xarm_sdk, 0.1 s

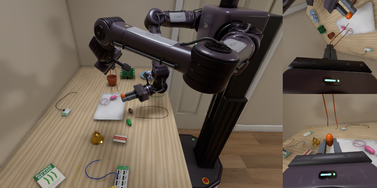R 504 122 926, 92 35 -19, 34 -94 -9, 22. L 549 128 1106, 5 -76 -65, 56 56 -61, 0. Base. Camera 400 776 1404, 2 -83 -56, -100 -4 3
right.set_servo_cartesian([504.1, 121.8, 925.7, -153.7, -77.7, -5.7])
right.set_gripper_position(168)
left.set_servo_cartesian([549.1, 127.8, 1105.9, -137.0, 26.9, 157.5])
left.set_gripper_position(4)
base.move(0.0, 0.0, 0.0)

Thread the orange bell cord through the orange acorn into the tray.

right.set_servo_cartesian([512.2, 130.7, 925.1, -148.5, -72.6, -10.8])
right.set_gripper_position(0)
left.set_gripper_position(3)
